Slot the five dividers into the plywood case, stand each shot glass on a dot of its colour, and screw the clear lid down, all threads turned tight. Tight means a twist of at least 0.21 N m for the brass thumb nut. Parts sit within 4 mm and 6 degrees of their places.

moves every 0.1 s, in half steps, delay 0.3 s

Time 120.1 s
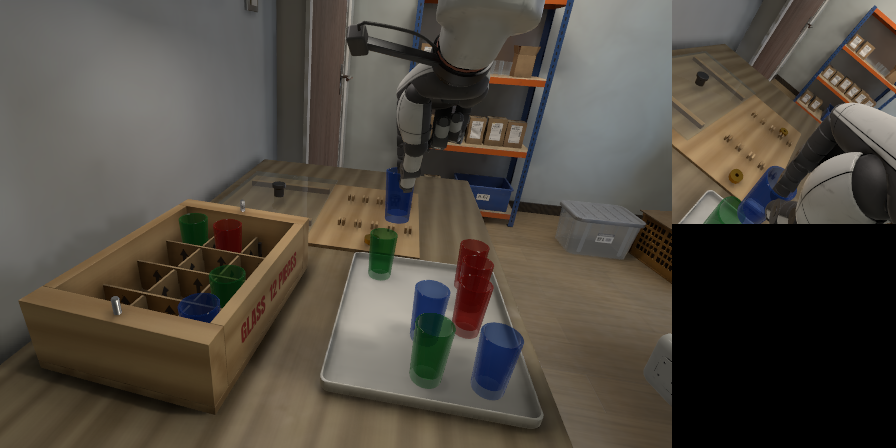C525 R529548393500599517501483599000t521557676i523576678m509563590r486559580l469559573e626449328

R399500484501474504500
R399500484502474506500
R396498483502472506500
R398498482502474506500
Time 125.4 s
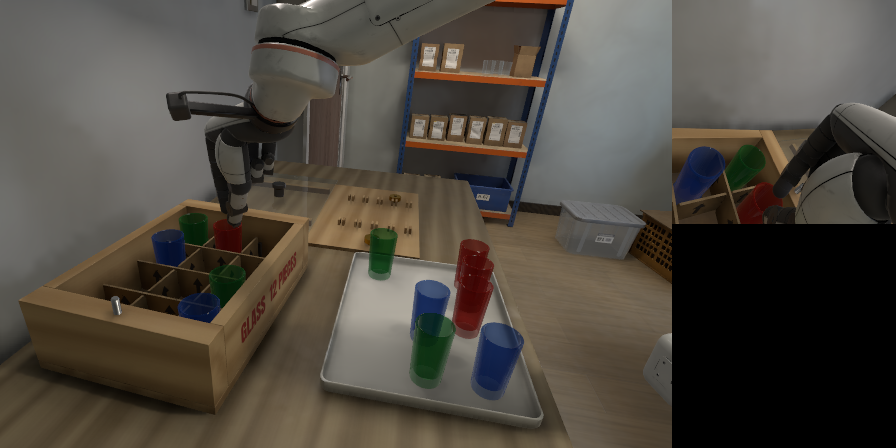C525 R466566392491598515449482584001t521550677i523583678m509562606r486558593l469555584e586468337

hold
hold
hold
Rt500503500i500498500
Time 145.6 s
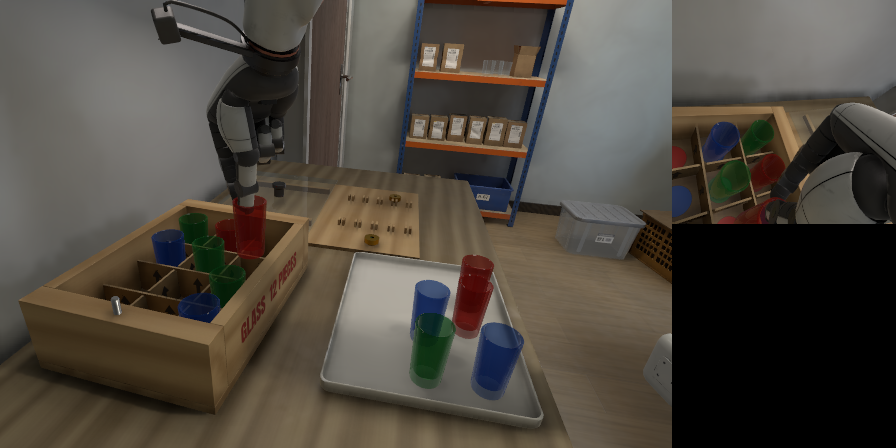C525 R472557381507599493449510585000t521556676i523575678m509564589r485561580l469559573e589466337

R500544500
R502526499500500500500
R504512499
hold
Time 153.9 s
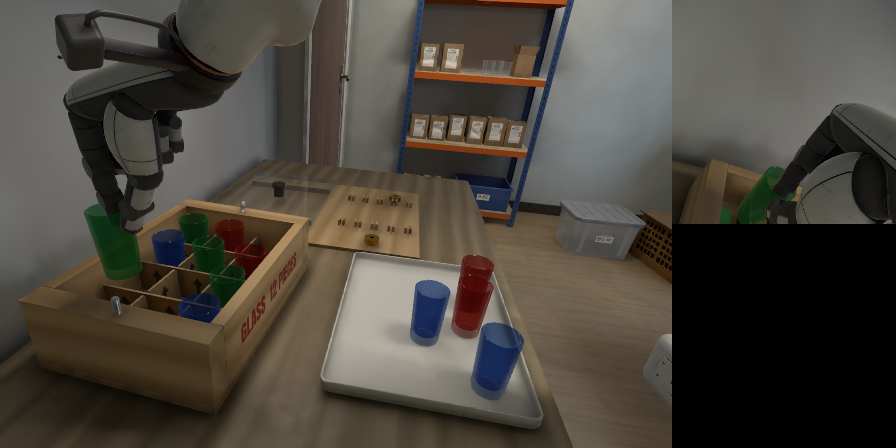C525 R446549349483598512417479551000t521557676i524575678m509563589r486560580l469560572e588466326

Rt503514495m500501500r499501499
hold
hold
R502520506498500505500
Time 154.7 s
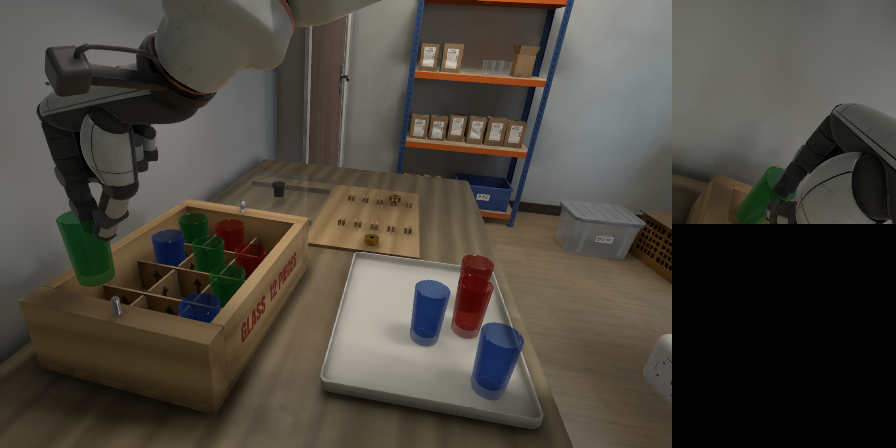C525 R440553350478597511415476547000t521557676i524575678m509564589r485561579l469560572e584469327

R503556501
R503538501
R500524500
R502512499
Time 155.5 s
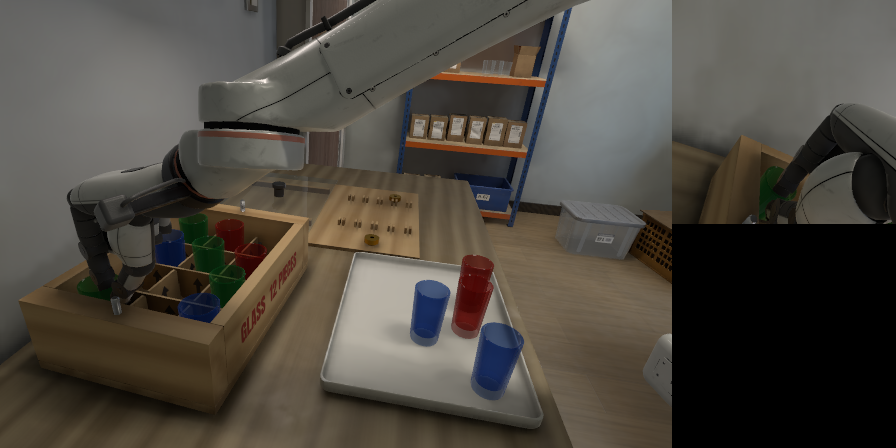C525 R440575351476597509416475547000t521557676i524575678m509564589r485561579l469560572e578474328

Rt501503499i500497499
Rt500499500i500501500
Rt500499500i500501500
Rt500498500i500502500
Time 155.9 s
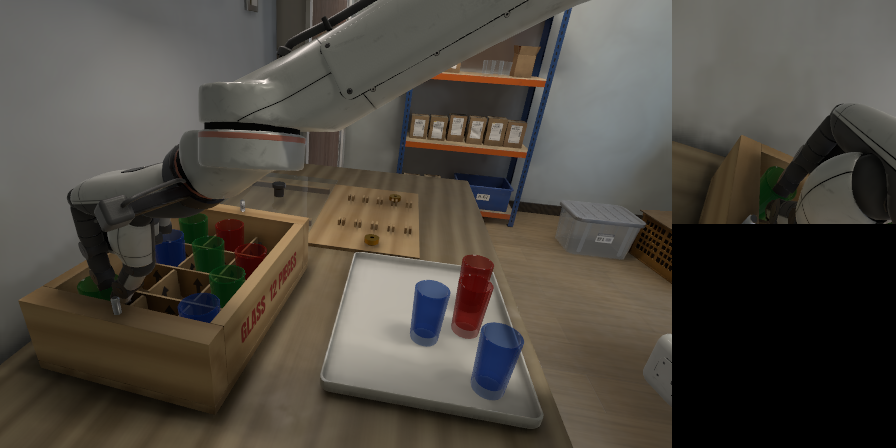C525 R440575351476597509416475547000t521557676i524575678m509564589r485561579l469560572e578474328

Rt500498500i500502500
Rt501497500i500503500
Ri500503500
Rt500499500i499504500m500497504r500498505l501498504
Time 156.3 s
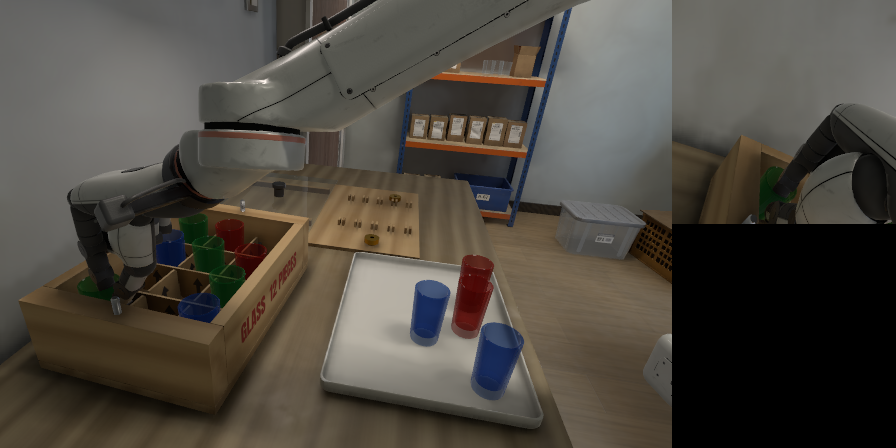C525 R440575351476597509416475547000t521555676i523577678m509564589r485561579l469560572e578474328

Rt500499500m500499505r501498505l500498504
R503494501m500498510r501498510l500497508
R503472501m500501507r501498507l500499505
R507448502499502498500m500500504r499500505l501500504
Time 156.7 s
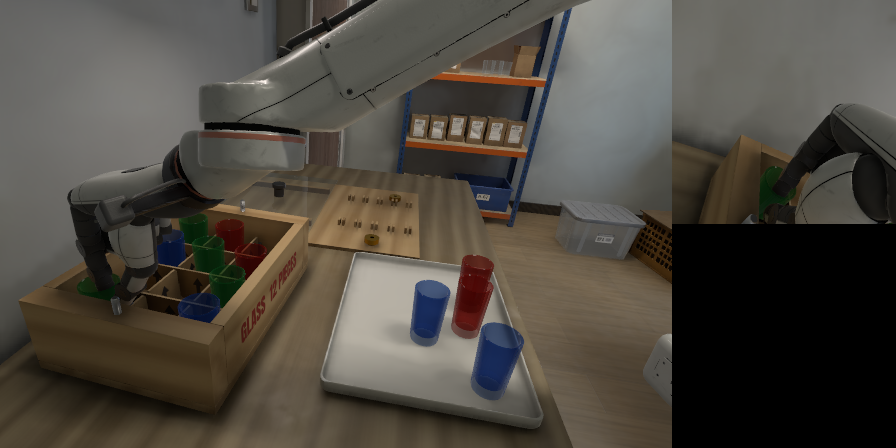C525 R440575351476597509416475547000t522552676i523581678m509562592r485559582l469558574e578474328

R526432507499506498500m500500503r499500503l501500502
R550434512497512497500t500498501i500501500m500500503r500500503l501500502
R577458521492520497500m500500503l500500502
R593488530492526497500t500499500m500500503r500499502l500500502
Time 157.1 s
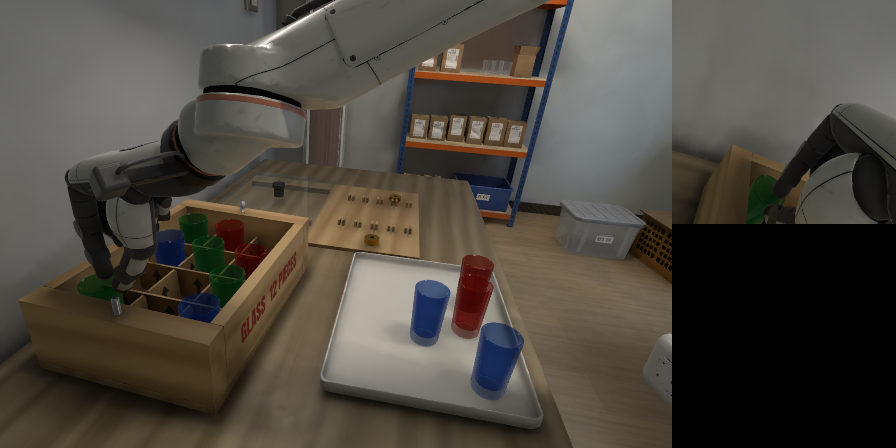C525 R441568351477597509416475549000t522552676i523582678m509562599r486558590l469557581e580472328

R601502531491526495500m500500503
R604500530493528494500l501499501
R605500532493528494500l501499501
R604502530493528494500
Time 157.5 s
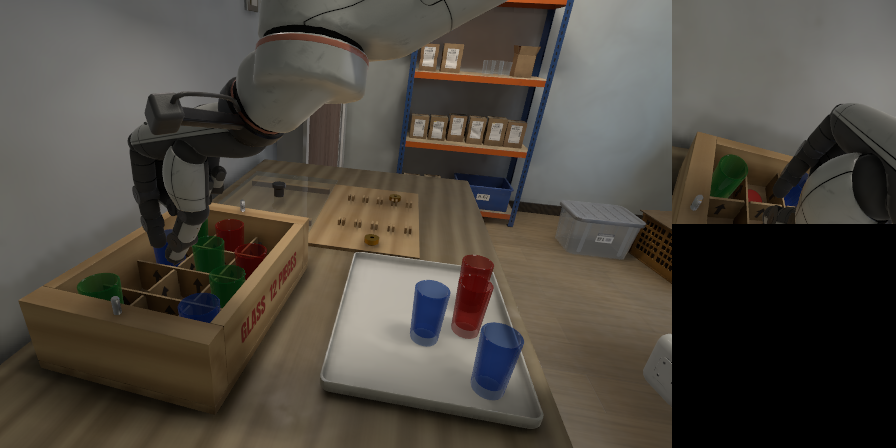C525 R458560356479597508425479562001t521550677i523583678m509562604r486557593l469557583e592462328

R604502530493528492500
R602502530494528491500
R603500532494528491500
R602502530494528491500
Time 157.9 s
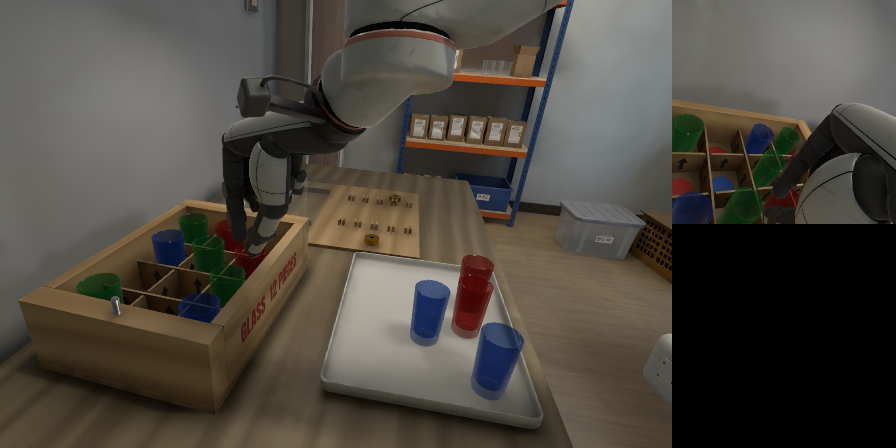C525 R481560362483598506439485578001t521550676i523583678m509562605r486557594l470556584e606455328

R604500530494528491500
R602502530494528491500
R603500532495528493500
R605502532495528493500
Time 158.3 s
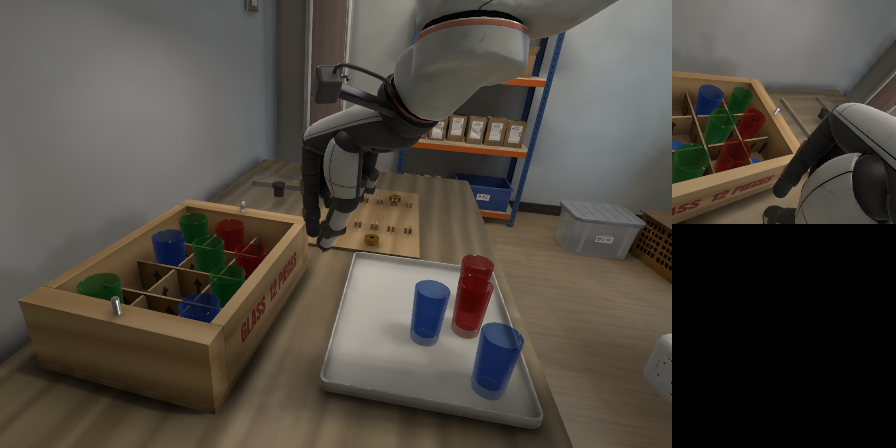C525 R504561369487599504456491589001t521550676i523583678m509562605r486557594l470556584e619450327

R604500530496528491500
R604500530496528491500
R603502532496528491500
R603502532496530491500
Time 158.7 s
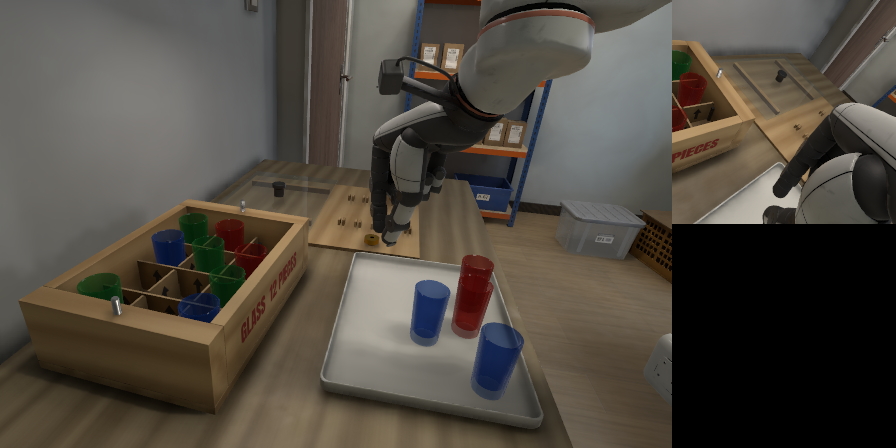C525 R526561375491600502475495597001t521550676i523583678m509562605r486557594l470556584e632448326

R602506530497530493500
R595512527499526492500
R566528521500518494500
R533538513500510496500
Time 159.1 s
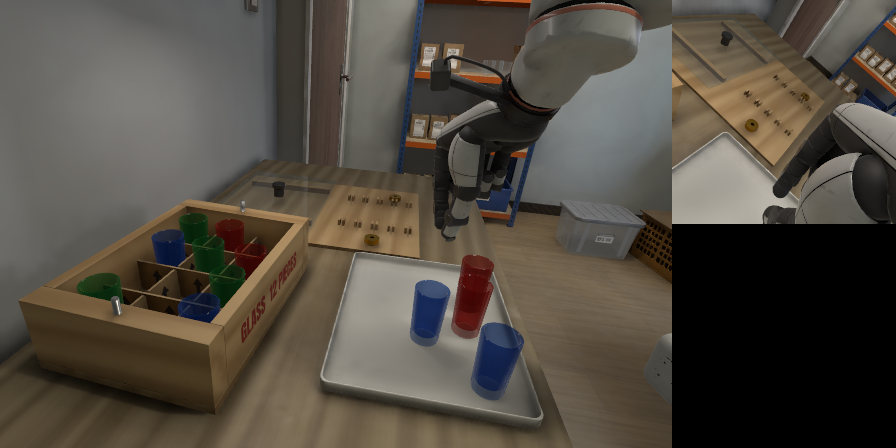C525 R549561382496600500496499600001t521550676i523583678m509562605r486557594l470556584e643447324

R512528504
R504510500
hold
hold
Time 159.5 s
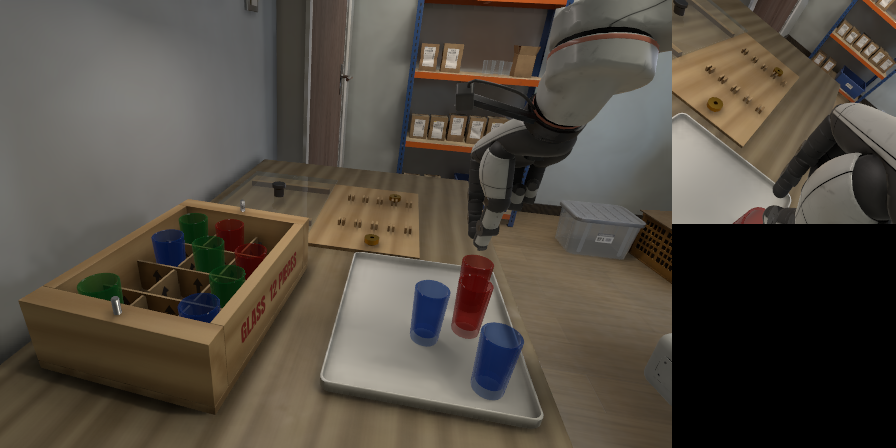C525 R561567385499600500508500600001t521550676i523583678m509562605r486557594l470556584e647447323

R500518500
R500536500
R500542500
R500534500
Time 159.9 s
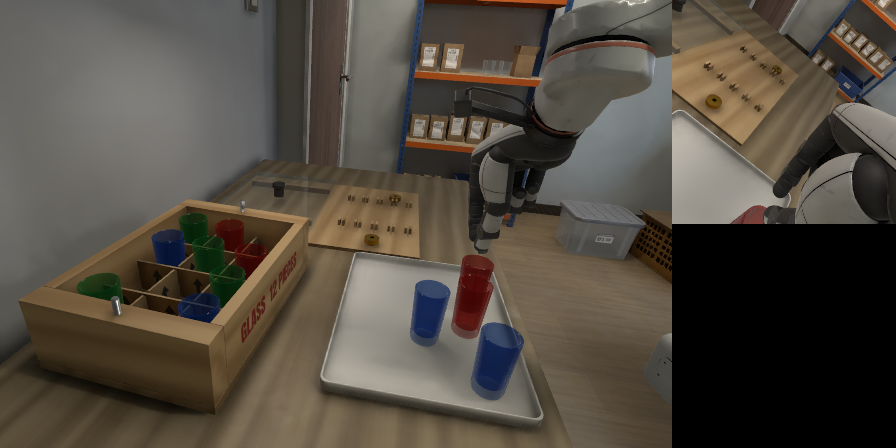C525 R561568385499600500508500600001t521550676i523583678m509562605r486557594l470556584e646447323

R500518500
hold
hold
R502500499t500502500i500497500
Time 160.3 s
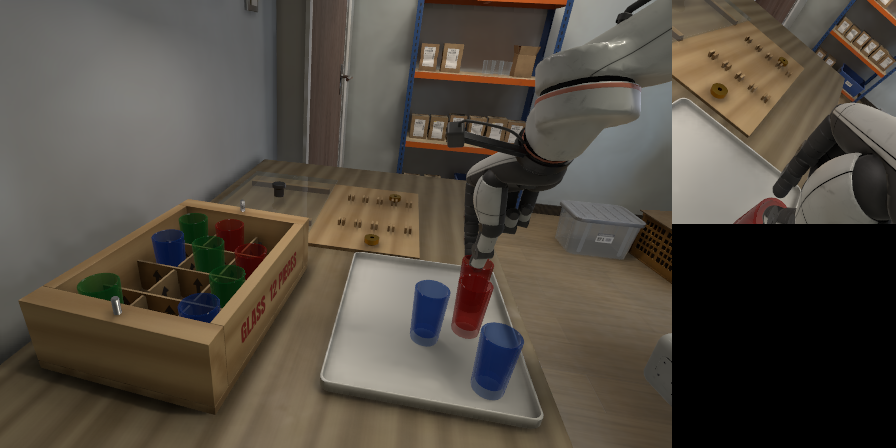C525 R561576385500600500508500600001t521550676i523583678m509562605r486557594l470556584e640447325

Rt500504500i500495500
Ri500495500
Rt500504500i501494500
Rt500504500i501495500
Rt500504500i501495500
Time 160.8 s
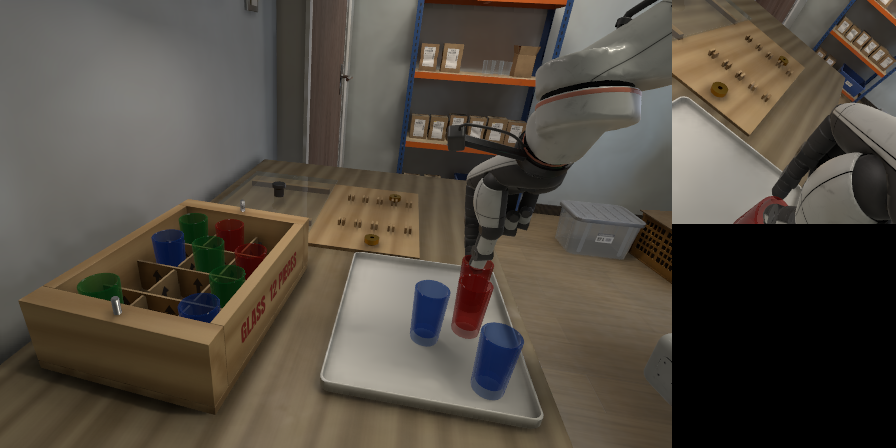C525 R561576385500600500508500600000t522552676i523580678m509562605r486557594l470556584e640447325

Rt500503499i501495498r500501499
Rt500508497i501491496m500500496r500501496l500501497
R500496500t501512495i502487494r500500496l501501496
R500474500t501513495m500500495r500500496
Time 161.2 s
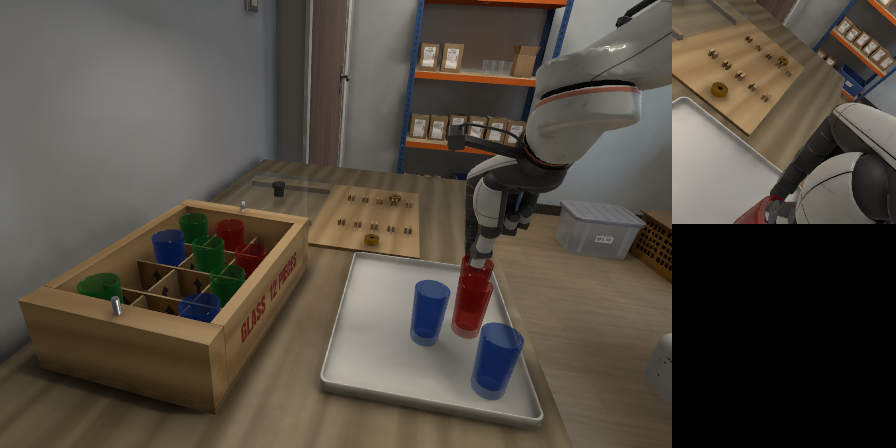C525 R561576385500600500508500600000t522555677i523576679m509562605r486557594l470556584e640447325

R500446500i502487496m500500496r500500496l501501497
R500418500t502514495i503486495m500500496r500500496l501501497
R497402499t502514496m500500496r500501496l500501497
R483402494499496498500i502486495m500500496r500501496l500501497
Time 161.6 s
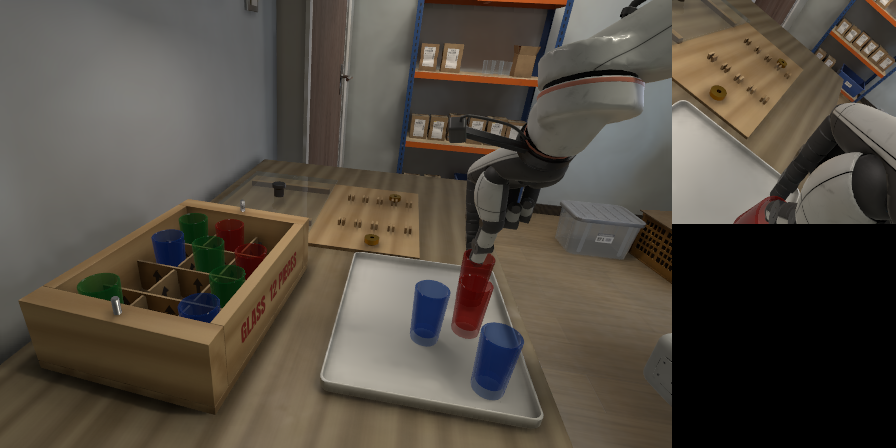C525 R561572385500600500508500600000t521556676i523575678m509562600r486557589l470557580e642447325

R461418488497492499500m500500496r500501496l500501497
R428450481497486499500m500500496r500501496l500501497
R405482473499482498500m500500496l500501497
R395498468499480498500m500501496r499502498
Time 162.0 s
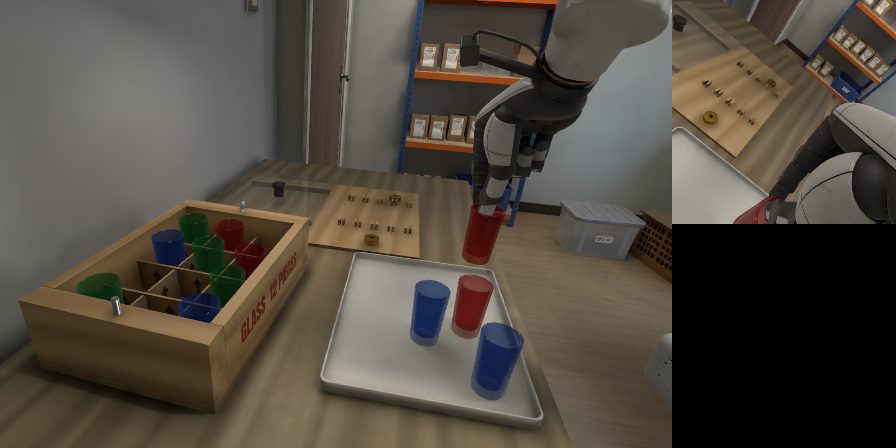C525 R558552384499600501506500600000t522556676i524575678m509563595r486558584l469558576e652448321

R395500468497480499500
R396500470496480501500
R396500470497480503500r500502499
R396498470499480503500
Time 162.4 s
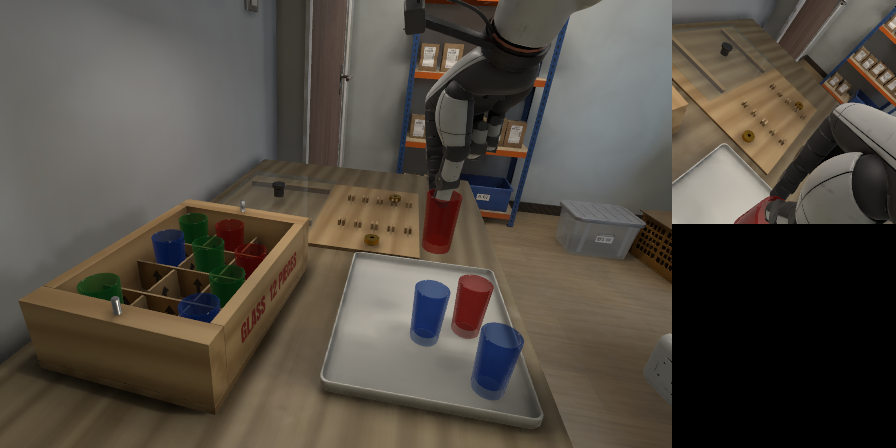C525 R541548380501600500495500600000t521556676i523575678m509563590r486559581l469559573e642447325

R396498470499480503500
R396500470497480503500
R396500470497478503500
R396498470497478503500
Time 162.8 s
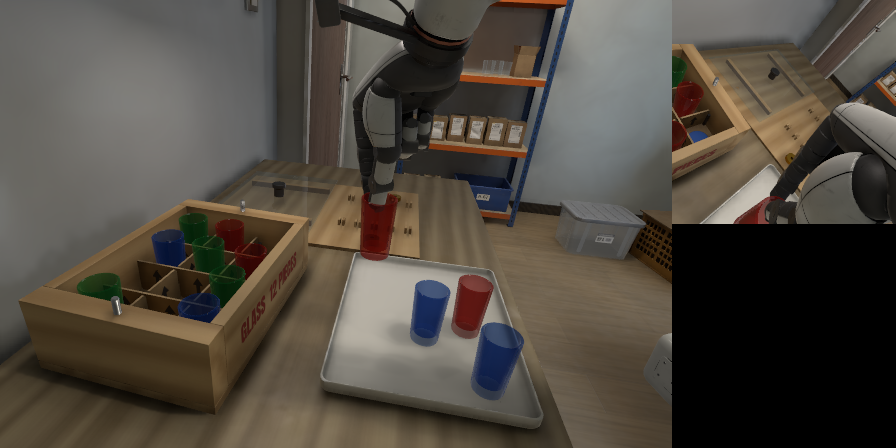C525 R515548372503600499478501598000t521556676i523575678m509564589r486561580l469560573e625449327

R396498470497480503500
R396498470499480503500
R398498470497480503500
R398498470497480503500
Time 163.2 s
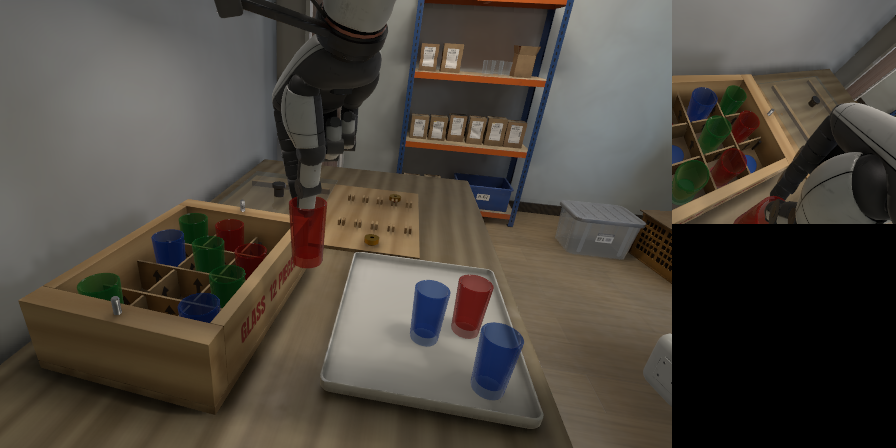C525 R495548366503600498465503594000t521556676i523575678m509564589r486561580l469560573e608454328

R396498470497480503500
R396498470498480505500
R401500473498480505500
R423510479498484505500
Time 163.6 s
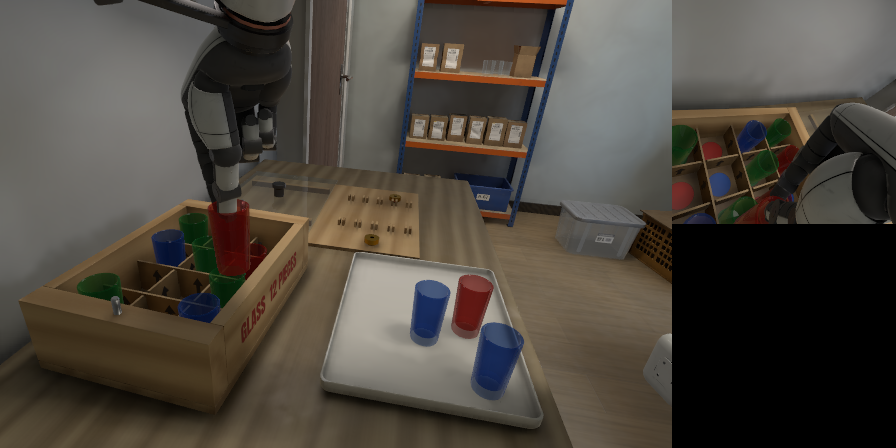C525 R469548359504600497450505586000t521556676i523575678m509564589r486561580l469560573e592463328

R449520486500490504500
R474512495500494504500
R493502498
hold
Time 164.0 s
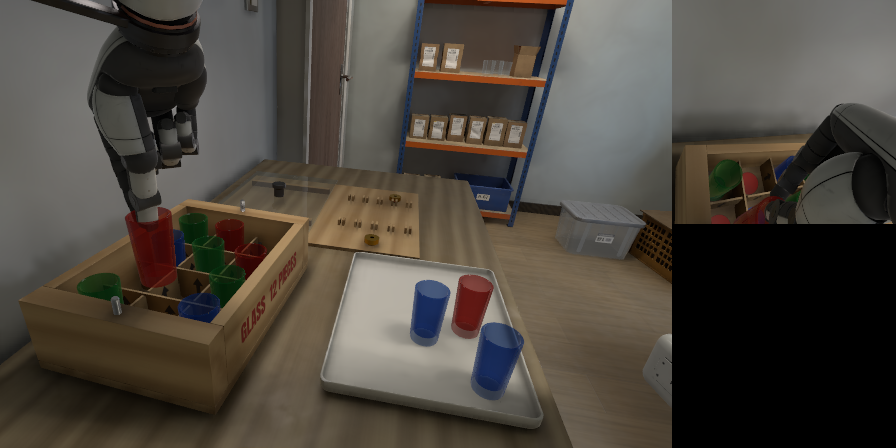C525 R451550353505600496440506580000t521556676i523575678m509564589r486561580l469560573e576476328

hold
R501520502499500503500
R501546504500500504500
R503566503
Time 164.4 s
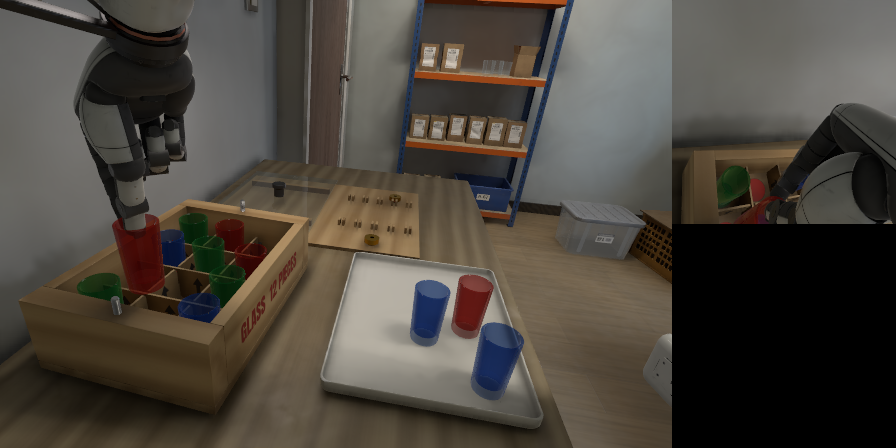C525 R448552353503600496438505578000t521556676i523575678m509564589r486561580l469560573e574479327

R503570501
R503566501
R503556501
R503538501
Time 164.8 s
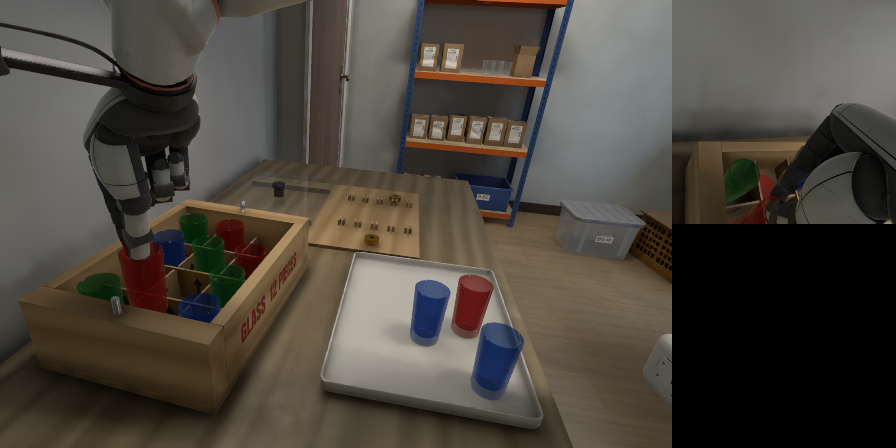C525 R448563353502600496438504578000t521556676i523575678m509564589r486561580l469560573e574479328

R502524499
R500510500
hold
hold
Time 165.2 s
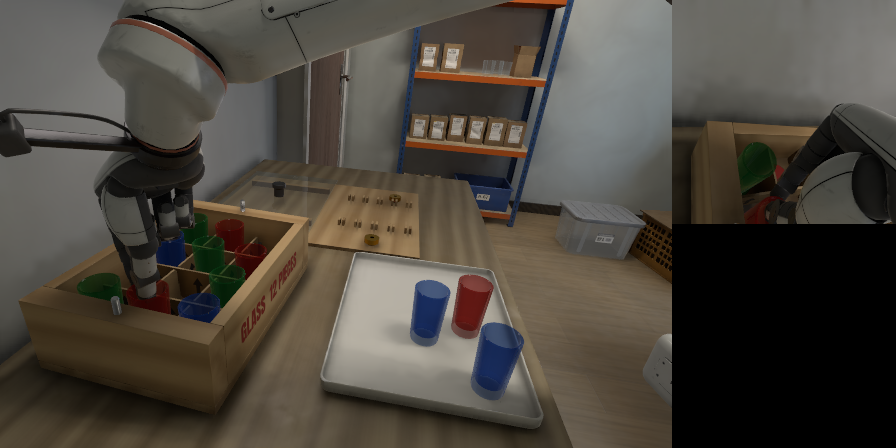C525 R448574353501600496438504578000t521556676i523575678m509564589r486561580l469560573e572481328

Rt502511496i501490496
Rt501504499i501497499
Rt500499500i500501500
Ri500501500
Rt500498500i500502500
Rt500498500
Rt500496500i499504500
R503498501
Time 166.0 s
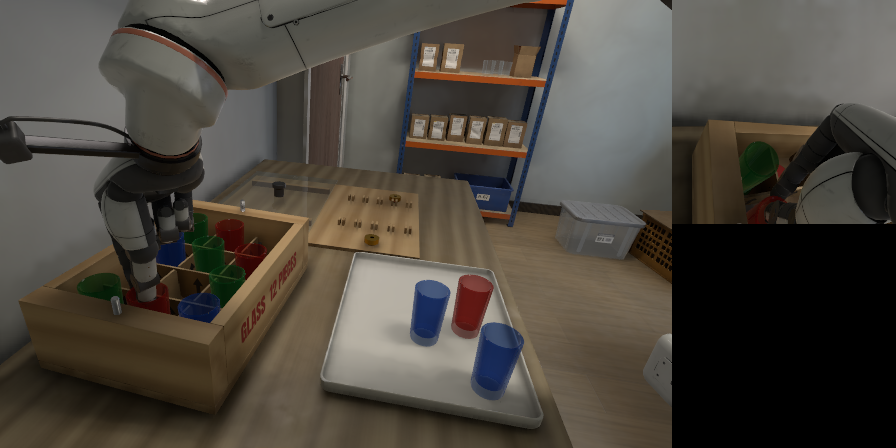C525 R448575353501600496438504578000t521554676i523576678m509564589r486561580l469560573e572482328

Rt500499500i499504500m500500503r500499502l500499502
Rm500498510r500497508l501497507
R503492501i500502500m500500508r500498505l500498504
R502470499i500501500m500500504r500496506l501498507
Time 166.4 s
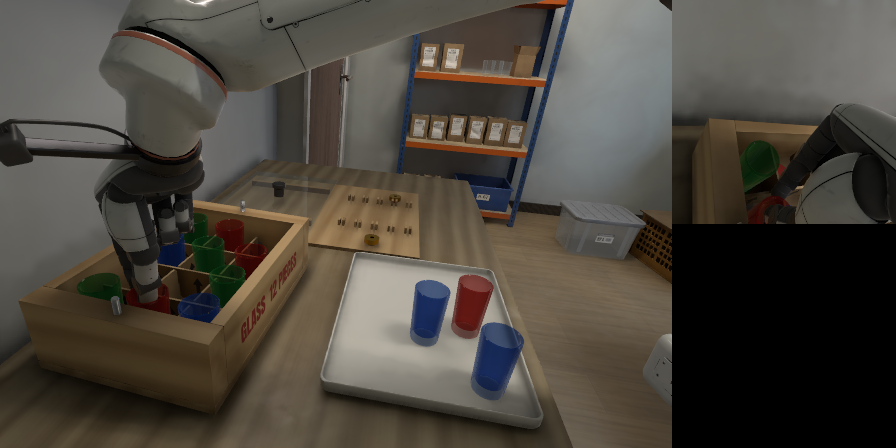C525 R448575353501600496438504578000t521550676i523579678m509564589r486561580l469560573e571482328

R506446500502502499500m500498506r500497505l501499506
R529432502502508499500
R557436503504514499500t500499500i499501500m499499505r500500503
R586458505506522498500m499501503r500501502l501500501
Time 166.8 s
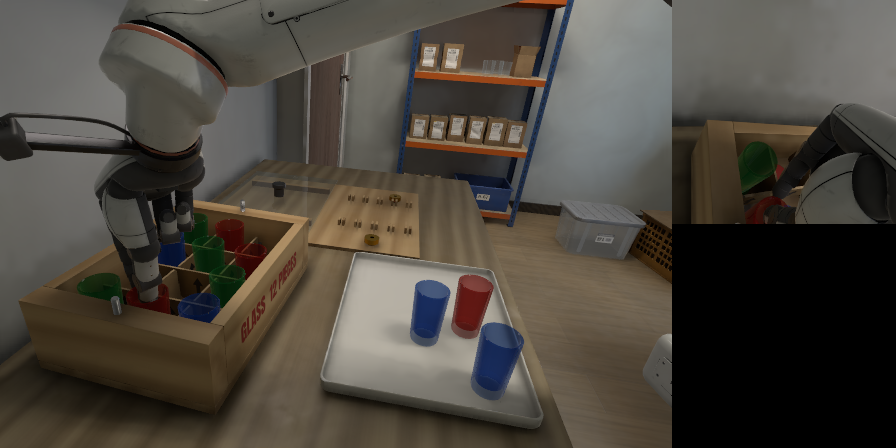C525 R448573353501600496438504578000t521551676i523582678m509563598r486558586l469557578e572481328

R603486504506526498500i500501500r500501502
R611500508507528497500m500501502r500501502
R613500509507530495500
R613502507507530495500
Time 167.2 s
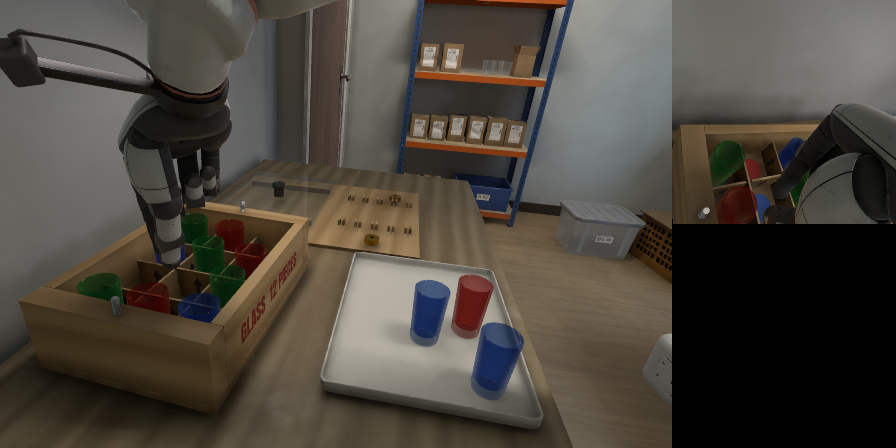C525 R459560354501600498446502584000t521550676i522583678m509561604r486556592l470556584e581471326

R610502506507530497500
R610502506507530497500
R611500508507530495500
R613502507507530495500
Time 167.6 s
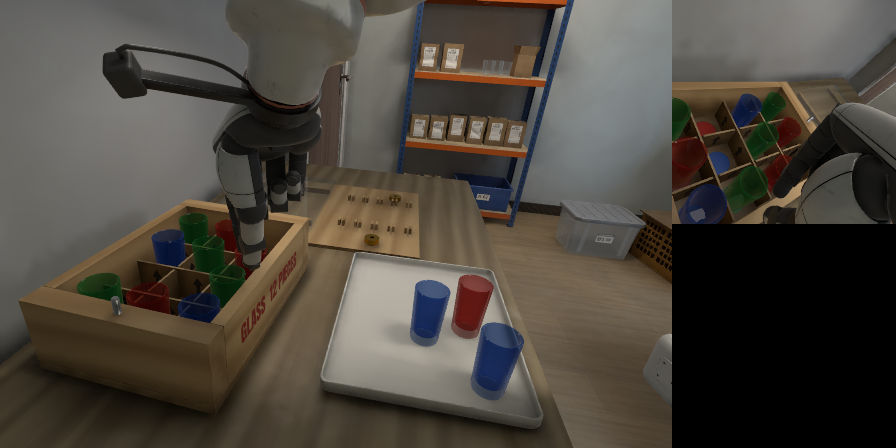C525 R483560355501600503466498594001t521550676i523583678m509562606r486557593l470556584e595460324

R611502508507530497500
R613500507507530497500
R614500506507530497500
R613502507508530499500
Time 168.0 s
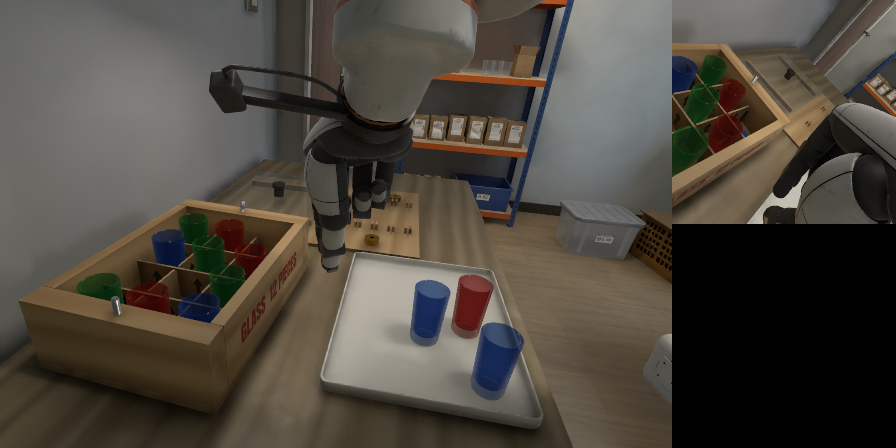C525 R507560357502600507488493599001t521550676i523583678m509562606r486557593l470556584e608454323

R610502506508530499500
R611506508508530499500
R602512507506526498500
R571528506504518499500
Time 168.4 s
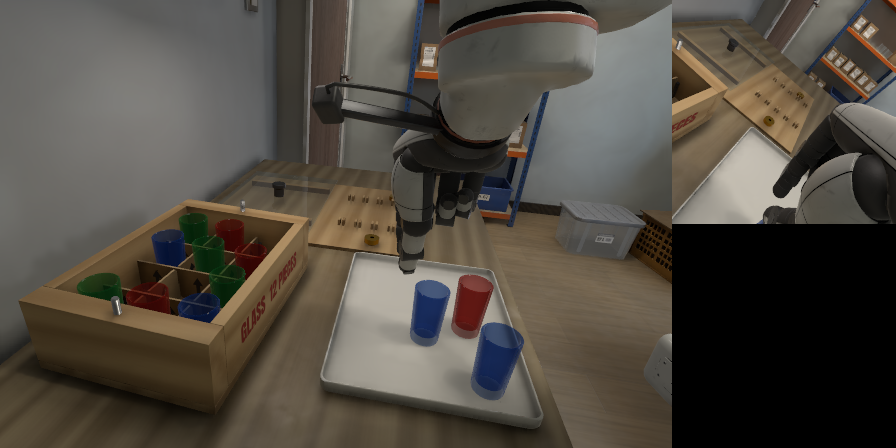C525 R531560358502599512510488599001t521550676i523583678m509562606r486557593l470556584e621450323

R540538503503512497500
R515530500
hold
hold
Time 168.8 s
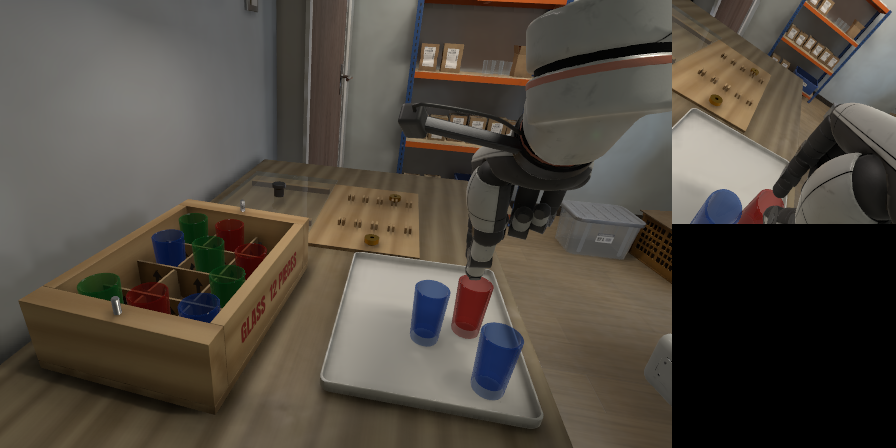C525 R551563360503599516528484595001t521550676i523583678m509562606r486557593l470556584e630448324

hold
R501518502
R501536504
R501540502
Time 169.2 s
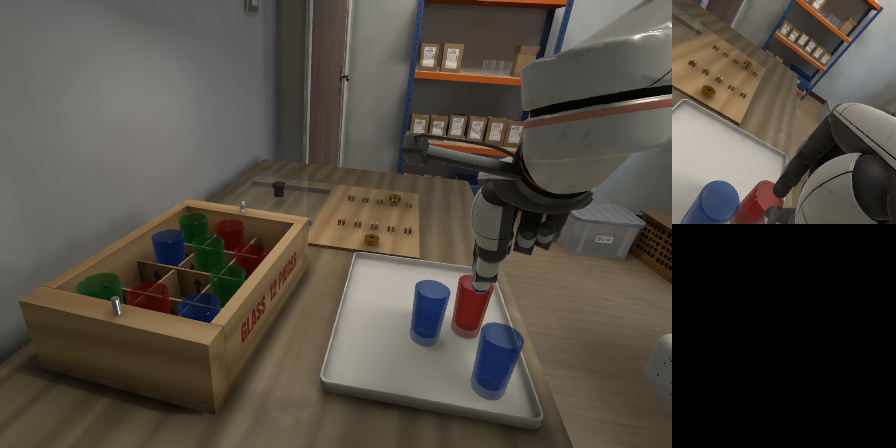C525 R553567360505598517530482594001t521550676i523583678m509562606r486557593l470556584e628448323

R500534500
R502520499
R503506501
hold
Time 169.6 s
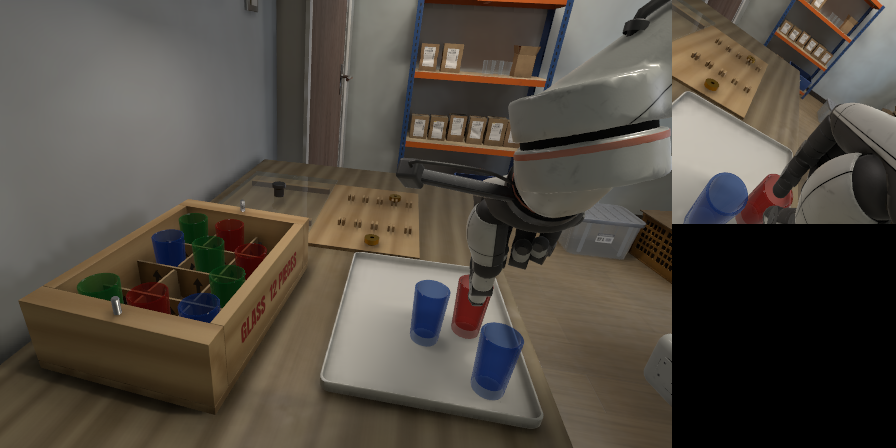C525 R553573360506598517530482594001t521550676i523583678m509562606r486557593l470556584e623449323

hold
Rt500503500i500497500
Rt500505500i500495500
hold
